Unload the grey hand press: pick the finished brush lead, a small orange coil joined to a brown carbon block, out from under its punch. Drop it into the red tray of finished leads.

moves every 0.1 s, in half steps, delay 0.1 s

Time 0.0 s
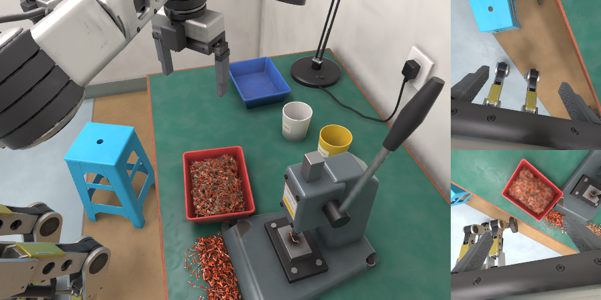C547 R482590375500600500583500445110e452543310 L396608439500600500583500444110e329565464

hold
R508510495500504498500
R519524487500512494490
R532540476499524486500
R546556465499536480489
R550562463500542478500
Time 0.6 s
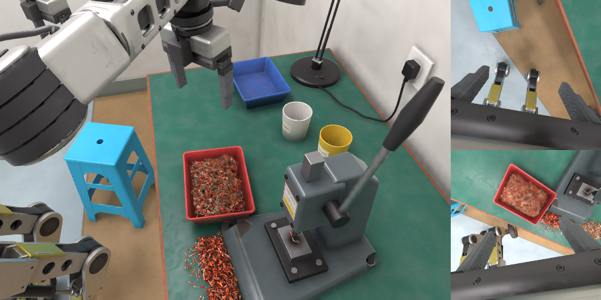C547 R489599370509600498572492431089e453548306 L396608439500600500583500444110e329565464

R548560463500544476488
R546554465498544474500
R542550467498544476489
R540548469498544476500
R538548469498544476489
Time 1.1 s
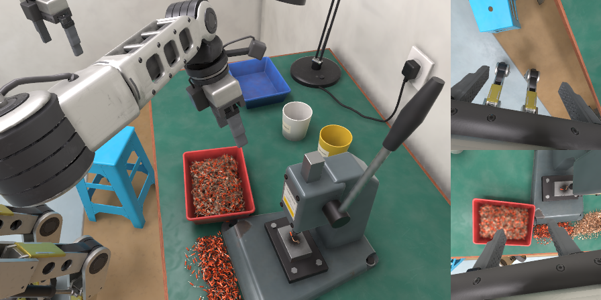C547 R501614361529595490535479409066e454554302 L396608439500600500583500445110e329565464

R536546469498544476500
R534542470498544476489
R532542470498544474500
R532540472500544474489
R530540474500544476500
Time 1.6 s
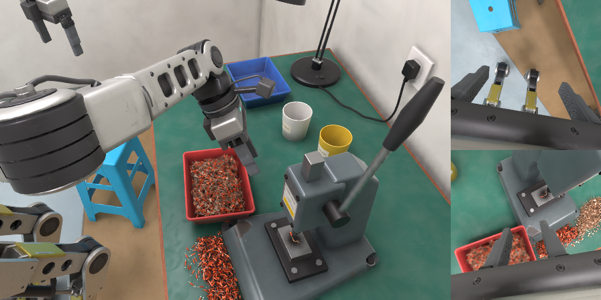C547 R510626353543586473489475404033e456555307 L396608439500600500583500445110e329565464

R528538472500544476490
R526536474498544476500
R526536474498544476491
R526536474500544476500
R524534474500544474496
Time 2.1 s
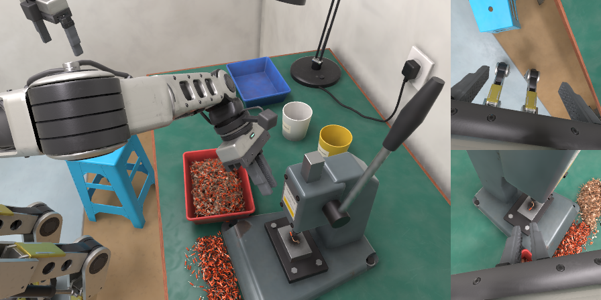C547 R518636345546576453446482418014e461557318 L396608439500600500583500445110e329565464

R522532476500544474500
R520532477500544476500
R518530477500542478500
R515526481499536480500
R511520485499526486500
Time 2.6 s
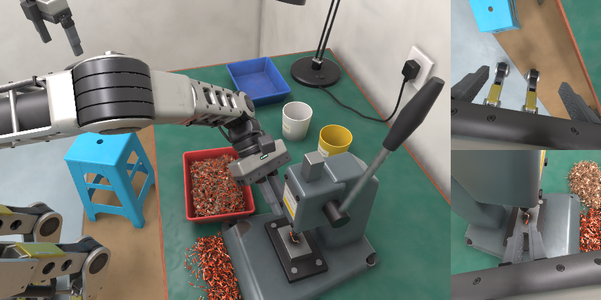C547 R523644339539566435416496446010e465563333 L396608439500600500583500444110e329565464

R509514487499514492500
R505508490500506496500
hold
hold
R500502500
R504508494
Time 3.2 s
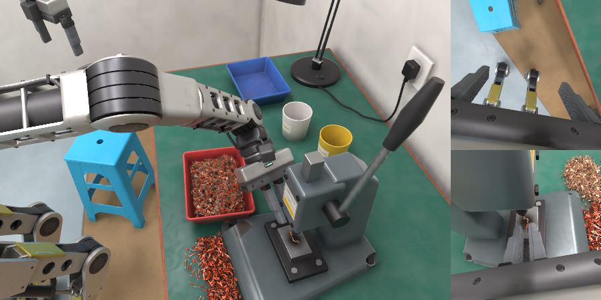C547 R525647337537564433412500452010e465565335 L396608439500600500583500445110e329565464

R505512490
R509516485
R509516483502500500500
R509516483
R507512485e500502504
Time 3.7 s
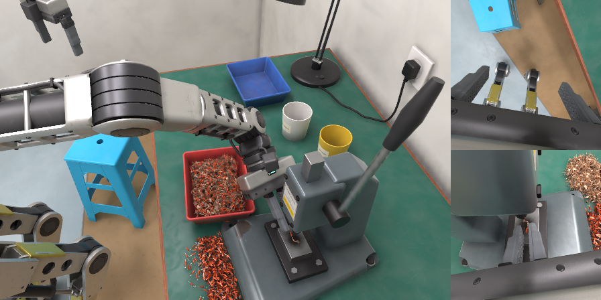C547 R526650334537565433412500452010e466567334 L396608439500600500583500445110e329565464

R505508492e499496514
R504504498e499496514
Re500500506
hold
hold
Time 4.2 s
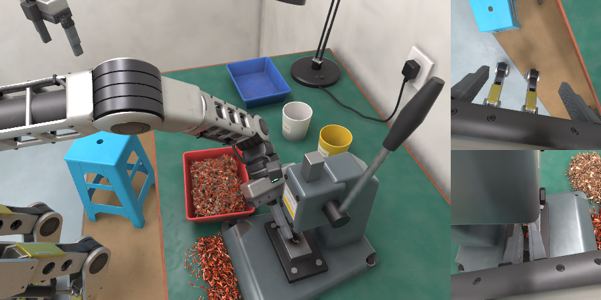C547 R527652332537565433412500452010e466567336 L396608439500600500583500445110e329565464

hold
R500500498500500500497
hold
R500500500
R500500502500500500497
hold
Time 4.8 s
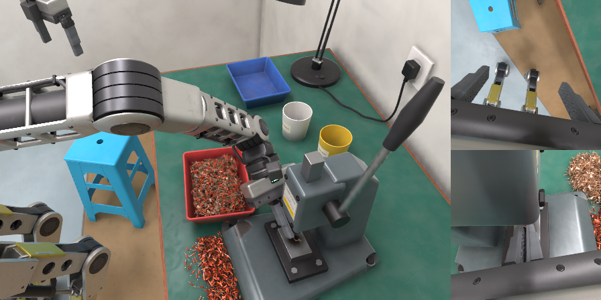C547 R527652332537564433412500452002e466567336 L396608439500600500583500444110e329565464

hold
hold
R498496502
R492492507500500500507
R487490513
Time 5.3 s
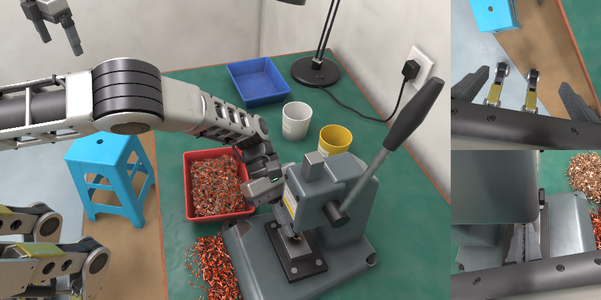C547 R527651333537565433412500452002e466566336 L396608439500600500583500445110e329565464

R481490519
R477488522
R477486522
R479488517500500502507
R487492511
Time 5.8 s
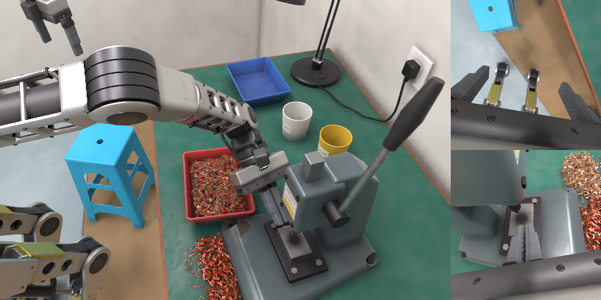C547 R521648338537565433413500452002e465562337 L396608439500600500583500445110e329565464

hold
hold
R500500500
hold
R495498508500498498500
R483492519500494498500
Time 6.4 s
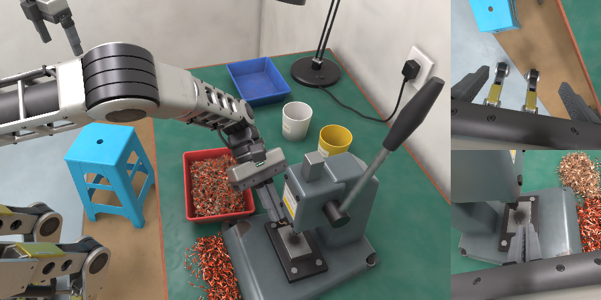C547 R520647339537565433413500451002e465562337 L396608439500600500583500445110e329565464

R465488539500488500500
R446488558498480500500
R435492571498476500500
R431498575500476500500
R431508575500476500500
